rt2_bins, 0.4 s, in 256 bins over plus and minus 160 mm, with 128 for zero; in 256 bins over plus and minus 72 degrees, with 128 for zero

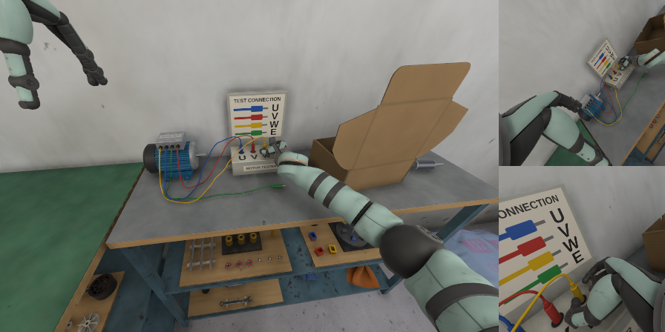R 808 -37 80, 62 71 -34, 75 -66 0, 18, tips 14 18 90, 14 60 91, 6 37 57. L 445 227 379, 0 0 -100, -100 0 0, 81, tips 13 10 103, 18 -89 104, 3 -90 105. Base. Camera 216 4 433, 80 3 -60, 3 -100 -1

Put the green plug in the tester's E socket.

0 100 119 137 102 138 137 196 128 129 128 128 128 128 128 128 131 128 128 128 128 128 128 0 128 128 128 128 128 128 128 128 128 128 128 128
